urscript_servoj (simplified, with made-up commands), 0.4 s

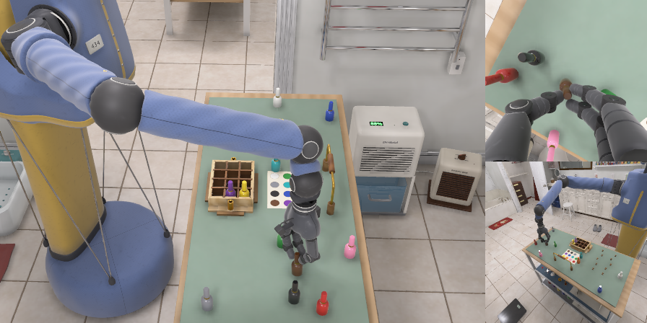R joints 107 37 -126 73 -69 20 -15, 925 -423 85, 1 0 -100, -77 64 -1, 5, tips 0 -14 176, 15 15 178, -15 10 176. Torso joints 692. Base. Camera 1113 -1448 1309, -24 71 -66, 95 32 0
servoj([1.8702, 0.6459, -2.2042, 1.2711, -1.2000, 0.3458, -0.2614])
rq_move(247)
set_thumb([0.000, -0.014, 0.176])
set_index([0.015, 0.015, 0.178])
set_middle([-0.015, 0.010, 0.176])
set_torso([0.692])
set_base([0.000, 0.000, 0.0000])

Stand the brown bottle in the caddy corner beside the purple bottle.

servoj([1.9448, 0.7000, -2.1631, 1.4344, -1.2608, 0.3143, -0.1763])
rq_move(255)
set_thumb([0.000, -0.010, 0.174])
set_index([0.015, 0.008, 0.176])
set_base([0.000, 0.000, -0.0003])
